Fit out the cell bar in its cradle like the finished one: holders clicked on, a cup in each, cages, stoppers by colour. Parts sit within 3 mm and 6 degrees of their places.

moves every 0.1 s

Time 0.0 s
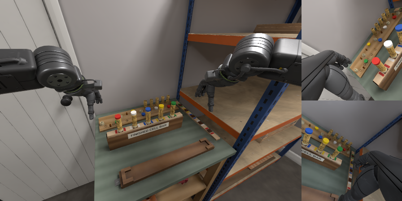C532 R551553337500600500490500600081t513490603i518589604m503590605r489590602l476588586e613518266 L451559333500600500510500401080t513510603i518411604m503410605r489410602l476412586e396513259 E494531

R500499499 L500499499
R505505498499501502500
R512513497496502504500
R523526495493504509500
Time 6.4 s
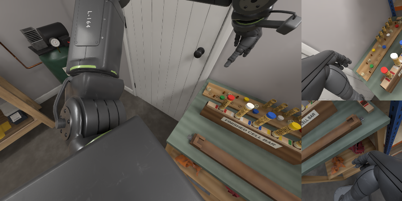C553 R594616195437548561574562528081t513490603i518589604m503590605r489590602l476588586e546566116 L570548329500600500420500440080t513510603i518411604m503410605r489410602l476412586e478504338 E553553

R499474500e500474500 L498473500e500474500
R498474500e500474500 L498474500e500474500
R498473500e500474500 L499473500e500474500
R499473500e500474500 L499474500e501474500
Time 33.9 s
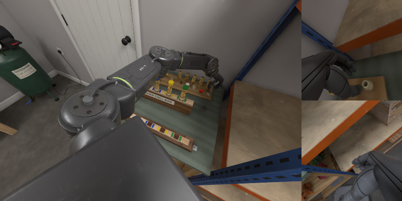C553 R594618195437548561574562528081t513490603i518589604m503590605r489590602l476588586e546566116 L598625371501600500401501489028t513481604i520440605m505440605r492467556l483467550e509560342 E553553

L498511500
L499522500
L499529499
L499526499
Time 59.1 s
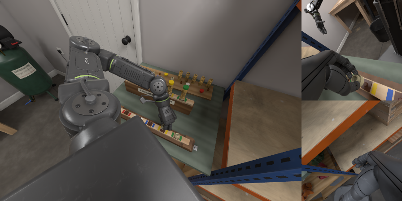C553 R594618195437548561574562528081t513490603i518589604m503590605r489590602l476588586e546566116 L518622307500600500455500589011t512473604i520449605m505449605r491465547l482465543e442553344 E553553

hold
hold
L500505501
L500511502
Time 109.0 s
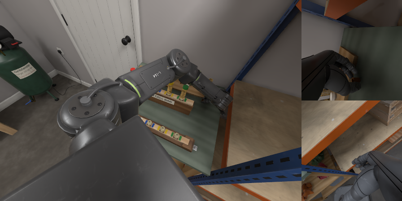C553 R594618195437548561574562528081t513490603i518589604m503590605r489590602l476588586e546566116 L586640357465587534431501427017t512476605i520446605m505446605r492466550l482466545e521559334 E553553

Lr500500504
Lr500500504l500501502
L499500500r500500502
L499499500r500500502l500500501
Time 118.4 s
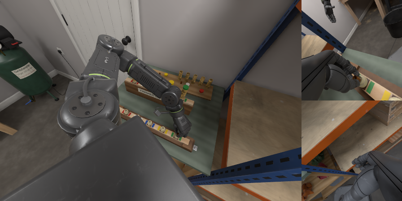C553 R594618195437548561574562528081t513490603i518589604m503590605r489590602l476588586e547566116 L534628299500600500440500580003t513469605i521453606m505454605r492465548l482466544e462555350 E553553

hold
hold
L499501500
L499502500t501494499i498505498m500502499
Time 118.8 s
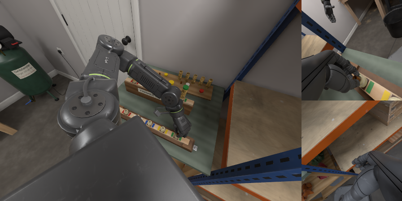C553 R594618195437548561574562528081t513490603i518589604m503590605r489590602l476588586e547566116 L534628299500600501440500580003t513469605i521453606m505454606r492465548l482466544e462555350 E553553

Lt500498500i499502500m500501500
Lt500501500i500499500m500499500
Li500499500m500498500
Lt500502499i500498499
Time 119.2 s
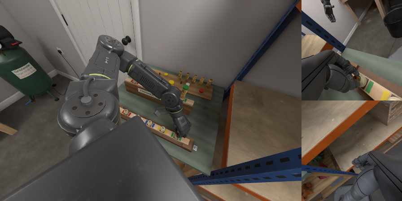C553 R594618195437548561574562528081t513490603i518589604m503590605r489590602l476588586e547566116 L534628299500600501440500580006t512471605i521452607m505453606r492465548l482466544e462555350 E553553

Lt500502500i500498500m500497500
Lt500506500i500493499m500494500r500500501l500500501
Lt500505500i499494499r500500503l500501503
Lt500502500i499496499
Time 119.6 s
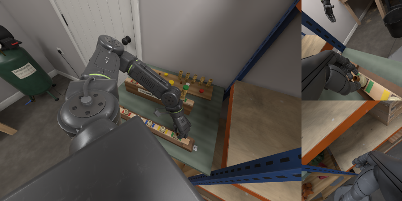C553 R594618195437548561574562528081t513490603i518589604m503590605r489590602l476588586e547566116 L534628299500600501440500580015t512475605i521447606m505448606r492465549l482466545e462555350 E553553

Li499500500r500500503l500500503
L499498500i500501500m501500500l500500502
L499490499
L499478499t500501500i500499500m500498500r499500502l500500501
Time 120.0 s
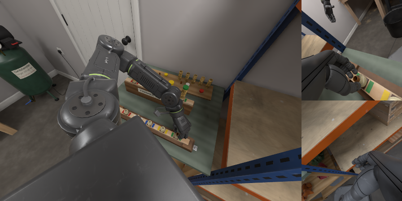C553 R594618195437548561574562528081t513490603i518589604m503590605r489590602l476588586e547566116 L534628299500600501440500580016t512475605i520446605m505447606r492465552l482467548e462555350 E553553

L499460500l501500501
L499447501
L501439507501498499500
L502438515502497498500r500501501l500500501
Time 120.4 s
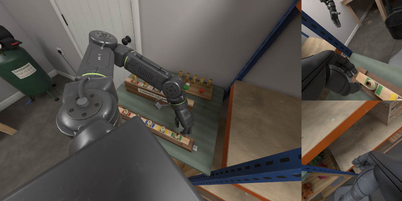C553 R594618195437548561574562528081t513490603i518589604m503590605r489590602l476588586e547566116 L535612300500600501440500580018t512476605i520445606m505445606r491465554l482467549e458550349 E553553

L505444528503495496500
L507451540504493495500l500501501
L510458550504492494500
L511463556505492494500r500501501
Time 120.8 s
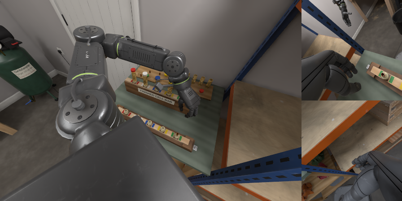C553 R594618195437548561574562528081t513490603i518589604m503590605r489590602l476588586e547566116 L537594312506600505434500575018t512476605i520445606m505445606r491466555l482467550e450545348 E553553

L512469559505492495500
L513473561505493495500e496492498
L513480563505492495500
L514486564506492495500
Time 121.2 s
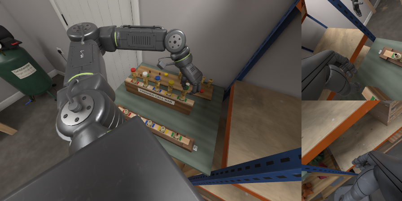C553 R594618195437548561574562528081t513490603i518589604m503590605r489590602l476588586e547566116 L542584332511599511428500569018t512476605i520445606m505445606r491466556l482468550e449543347 E553553

L514493565507492495500
L514498565507492495500
L514501566507492495500
L514503566507492495500
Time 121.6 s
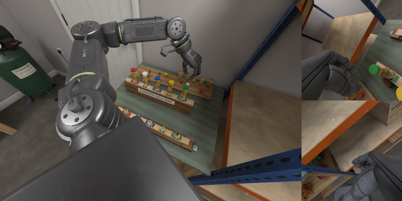C553 R594618195437548561574562528081t513490603i518589604m503590605r489590602l476588586e547566116 L547582355515597519422500562018t512476605i520445606m505445606r491466556l482468550e452543348 E553553

L514506565507492495500
L514508565507492495500
L513514564507492496500e525501505
L513521561508492496500
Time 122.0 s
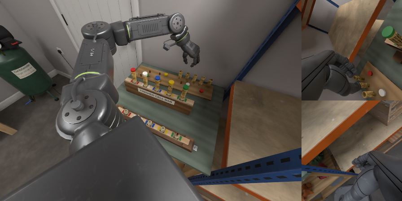C553 R594618195437548561574562528081t513490603i518589604m503590605r489590602l476588586e547566116 L552585378518595527416501555018t512476605i520445606m505445606r491466556l482468550e459543350 E553553

L511534553508492496500
L509546542508492496500
L504557526508492496500
L500564511508492497500
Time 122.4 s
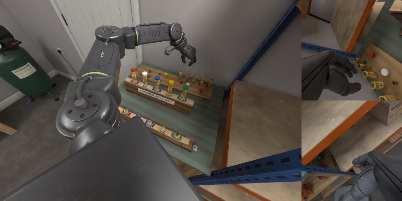C553 R594618195437548561574562528081t513490603i518589604m503590605r489590602l476588586e546566116 L555598394520591536412500547018t512476605i520445606m505445606r491466556l482468550e467548351 E553553

L497566499507493497500e497519498
L496563492506494497500
L496553491504496498500
L496540492
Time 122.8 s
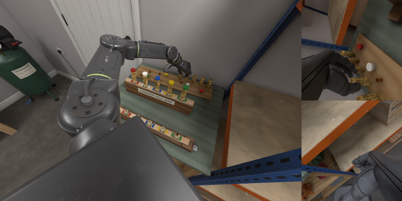C553 R594618195437548561574561528081t513490603i518589604m503590605r489590602l476588586e546566116 L555620393519588544408500540018t512476605i520445606m505445606r491466556l482468550e466555350 E553553

L497523495501499500500
L498511497
hold
hold
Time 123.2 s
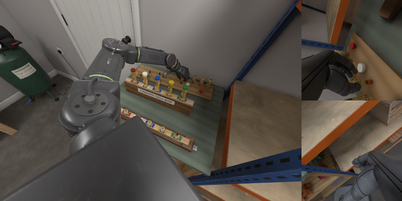C553 R594618195437548561574562528081t513490603i518589604m503590605r489590602l476588586e546566116 L554626392519588545408500540018t512476605i520445606m505445606r491466556l482468550e467557350 E553553

hold
L502510504
L504521508
L505529511
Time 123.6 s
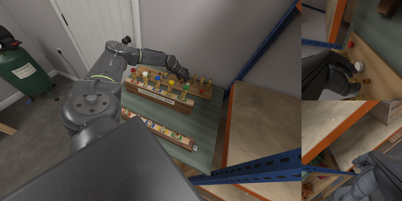C553 R594618195437548561574562528081t513490603i518589604m503590605r489590602l476588586e547566116 L555630394519588544408500540018t512476605i520445606m505445606r491466556l482468550e469559350 E553553

L504527511
L502520507
L500512503
L499506500
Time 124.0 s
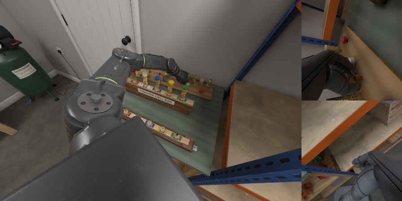C553 R594618195437548561574562528081t513490603i518589604m503590605r489590602l476588586e546566116 L556637396519588544408500540018t512476605i520445606m505445606r491466556l482468550e473566349 E553553

L499502499
hold
Lt500496500i500504500m500504500
Lt500494500i500506500m500506500
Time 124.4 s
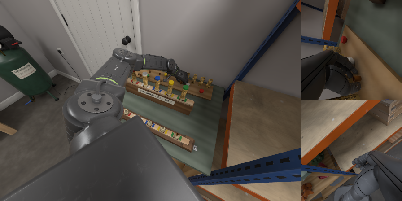C553 R594618195437548561574562528081t513490603i518589604m503590605r489590602l476588586e546566116 L556637396519588545408500540015t512475605i520447606m505446606r491466556l482468550e474566349 E553553

Li500506500
Lt500494500i500506500m500506500
Lt500494500i500506500m500506500
Lt500499499i500501499m500506499
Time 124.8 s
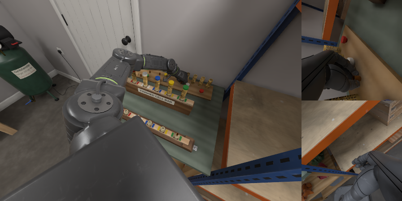C553 R594618195437548561574562528081t513490603i518589604m503590605r489590602l476588586e546566116 L556637396519587545408500540006t512471606i521451607m505453606r491466556l482468550e474566349 E553553

Lt501496499i499504499m500502499
Lt501491497i499505498m500502498r500500499l501499499
L499498500t501490497r500500497l501500498
L499491499t501492498
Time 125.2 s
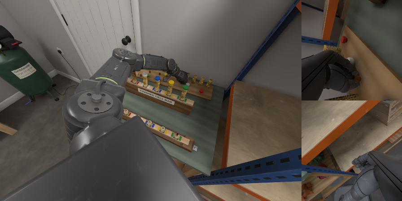C553 R594618195437548561574562528081t513490603i518589604m503590605r489590602l476588586e546566116 L556637397519587545408500540004t512470605i521452606m505453605r491466554l482467549e474566349 E553553

L499480499l500500498
L499464499r500500498l500500498e491477505
L500452499500501499500e489471505
L499451499500505499500t502493498r500499498l500499498
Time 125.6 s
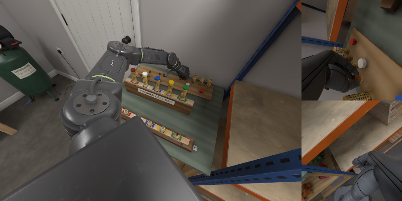C553 R594618195437548561574562528081t513490603i518589604m503590605r489590602l476588586e546566116 L556625396520587545408500540004t512470605i521452606m505453605r491467552l482467547e471560350 E553553

L498458499500510500500t502492498i498506498
L497468498500516500500m500503499
L496475498500520500500r500499498l500499499
L495478496500522500500
